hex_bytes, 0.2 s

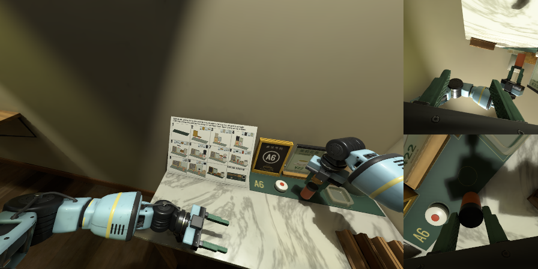R 462 530 338, 0 100 0, 64 0 -76, 37. L 70 530 160, 96 18 -22, 22 0 98, 63. Base. Camera 633, 0 62 79, 100 0 0

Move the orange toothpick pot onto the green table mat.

99182185C7F97FC796B6F8008008008008008006C4800800800
